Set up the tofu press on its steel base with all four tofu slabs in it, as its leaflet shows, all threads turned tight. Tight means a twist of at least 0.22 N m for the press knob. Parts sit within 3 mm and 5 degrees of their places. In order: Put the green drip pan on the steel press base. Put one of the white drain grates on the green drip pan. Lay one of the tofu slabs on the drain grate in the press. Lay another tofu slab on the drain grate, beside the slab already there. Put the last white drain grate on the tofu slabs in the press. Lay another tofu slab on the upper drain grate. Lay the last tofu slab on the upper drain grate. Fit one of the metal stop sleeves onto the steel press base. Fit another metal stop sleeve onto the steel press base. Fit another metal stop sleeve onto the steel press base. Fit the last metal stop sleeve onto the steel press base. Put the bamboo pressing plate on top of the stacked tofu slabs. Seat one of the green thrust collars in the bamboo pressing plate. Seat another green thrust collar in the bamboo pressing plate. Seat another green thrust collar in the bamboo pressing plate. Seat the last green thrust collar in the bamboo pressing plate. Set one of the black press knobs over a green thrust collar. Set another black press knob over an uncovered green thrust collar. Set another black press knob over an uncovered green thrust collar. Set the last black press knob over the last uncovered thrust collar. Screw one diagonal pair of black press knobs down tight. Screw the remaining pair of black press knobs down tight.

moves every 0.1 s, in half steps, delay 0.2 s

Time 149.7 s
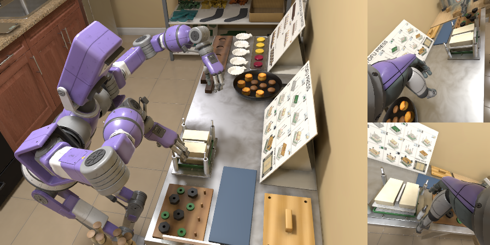C540 R471697453512597519589498454096t515488623i521601626m504605625r488606622e438640381 L513692539500600499447501585042t515482625i523424625m506425626r490460566e439666590

R564478456493494497500t500511500i500495498m500490499r500488500
R584494445491494496500i500493499m500488500r500488500
R589506442491494495500i500488500m500488500r500488500e485520473
R590512440491492495500t500503498i500487500m500488500r500488500
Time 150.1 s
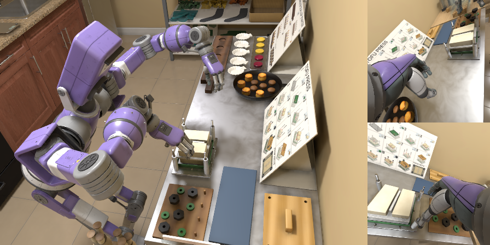C540 R482692446513598515590495456073t515502627i521591625m504589625r488590622e435641376 L513692539501600499447501585042t515482625i523424625m506425626r490460566e439666590

R587518442491492495500t500509500i500488500m500495500r500494500
R587522442491494495500t500512500i500495500m500495500r500495500
R590524439491494495500t500512500i500496500m500496500r500497500
R590524440491494495500t500501500m500499500r500497500
